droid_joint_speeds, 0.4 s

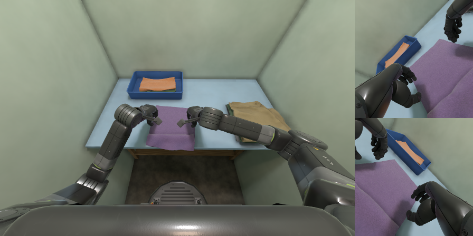R joints 52 36 -71 120 22 -80 63, 440 -75 74, 9 2 -100, 97 22 9, 36, tips 16 23 124, 21 74 125, 4 74 125, -13 74 122, -28 76 109. L joints 18 18 -23 121 14 -86 18, 450 129 73, 8 -2 -100, -97 24 -8, 35, tips 16 -24 124, 21 -73 125, 4 -74 125, -12 -74 122, -28 -77 109. Torso joints 311. Base. Head 0 52. Camera 80 0 594, 59 0 -80, 0 -100 0

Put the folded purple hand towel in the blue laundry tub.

[-0.01, -0.09, -0.06, -0.37, 0.02, 0.20, -0.02, 0.65, 0.001, 0.015, -0.002, 0.000, -0.015, -0.002, 0.000, -0.006, 0.000, 0.000, 0.000, 0.000, 0.000, 0.000, 0.000, 0.10, -0.05, -0.03, -0.42, 0.03, 0.21, -0.09, 0.64, 0.000, -0.004, -0.002, 0.000, 0.004, 0.001, 0.000, 0.004, 0.000, 0.000, 0.003, 0.000, 0.000, 0.000, 0.000, 0.000, 0.000, 0.000, 0.000, 0.00, 0.00]
